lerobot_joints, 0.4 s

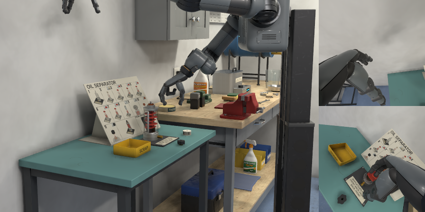R joints 34 29 -78 115 1 -92 93, 446 27 190, 0 1 -100, 100 -9 -1, 52, tips 17 13 123, 27 81 124, 6 81 125, -13 41 66. L joints 85 39 -43 55 55 -82 27, 797 216 580, 0 2 -100, -100 -1 0, 96, tips 17 13 122, 29 -106 123, 6 -107 125, -18 -107 121. Torso joints 889. Base. Camera 446 1897 502, 3 -98 -17, -100 -3 0
{"right_j1.pos": 34.3, "right_j2.pos": 28.9, "right_j3.pos": -77.7, "right_j4.pos": 114.9, "right_j5.pos": 1.1, "right_j6.pos": -92.1, "right_j7.pos": 92.9, "right_grip.pos": 54, "right_thumb_x.pos": 17.1, "right_thumb_y.pos": 12.5, "right_thumb_z.pos": 123.0, "right_index_x.pos": 26.7, "right_index_y.pos": 81.1, "right_index_z.pos": 124.4, "right_middle_x.pos": 5.6, "right_middle_y.pos": 81.3, "right_middle_z.pos": 125.1, "right_ring_x.pos": -13.1, "right_ring_y.pos": 40.5, "right_ring_z.pos": 66.4, "left_j1.pos": 85.4, "left_j2.pos": 38.9, "left_j3.pos": -42.7, "left_j4.pos": 54.6, "left_j5.pos": 54.9, "left_j6.pos": -82.3, "left_j7.pos": 26.9, "left_grip.pos": 100, "left_thumb_x.pos": 16.9, "left_thumb_y.pos": 12.7, "left_thumb_z.pos": 121.9, "left_index_x.pos": 29.1, "left_index_y.pos": -106.0, "left_index_z.pos": 123.5, "left_middle_x.pos": 5.6, "left_middle_y.pos": -106.9, "left_middle_z.pos": 124.6, "left_ring_x.pos": -18.0, "left_ring_y.pos": -107.0, "left_ring_z.pos": 121.0, "t1.pos": 889.5, "forward.pos": 0.0, "left.pos": 0.0, "turn_left.pos": 0.0}

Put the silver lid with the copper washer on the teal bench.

{"right_j1.pos": 37.3, "right_j2.pos": 33.5, "right_j3.pos": -69.2, "right_j4.pos": 115.6, "right_j5.pos": 8.6, "right_j6.pos": -90.0, "right_j7.pos": 86.0, "right_grip.pos": 55, "right_thumb_x.pos": 17.2, "right_thumb_y.pos": 12.3, "right_thumb_z.pos": 123.0, "right_index_x.pos": 26.8, "right_index_y.pos": 81.5, "right_index_z.pos": 124.8, "right_middle_x.pos": 5.6, "right_middle_y.pos": 81.4, "right_middle_z.pos": 125.0, "right_ring_x.pos": -13.1, "right_ring_y.pos": 40.5, "right_ring_z.pos": 66.5, "left_j1.pos": 85.3, "left_j2.pos": 38.9, "left_j3.pos": -42.7, "left_j4.pos": 54.6, "left_j5.pos": 54.9, "left_j6.pos": -82.3, "left_j7.pos": 26.9, "left_grip.pos": 100, "left_thumb_x.pos": 16.9, "left_thumb_y.pos": 12.7, "left_thumb_z.pos": 121.9, "left_index_x.pos": 29.1, "left_index_y.pos": -106.0, "left_index_z.pos": 123.5, "left_middle_x.pos": 5.6, "left_middle_y.pos": -106.9, "left_middle_z.pos": 124.6, "left_ring_x.pos": -18.0, "left_ring_y.pos": -107.0, "left_ring_z.pos": 121.0, "t1.pos": 890.3, "forward.pos": 0.0, "left.pos": 0.0, "turn_left.pos": 0.0}
